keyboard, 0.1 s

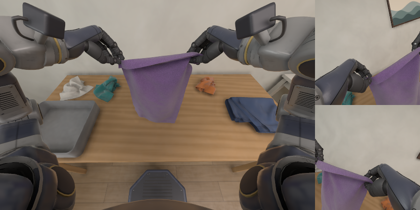R 105 168 301, -42 83 36, -7 -43 90, 0, tips 16 51 120, 27 57 126, 4 54 125, -13 50 122, -28 52 110. L -122 169 303, 42 83 35, -10 43 -90, 0, tips 18 -47 121, 22 -61 127, 4 -56 126, -13 -49 122, -28 -51 109. Base. Head 0 52. Camera 1425, 0 79 62, 100 0 0

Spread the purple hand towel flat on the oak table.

R> f4 s11 k1 q1 L> f4 s11 k1 e1
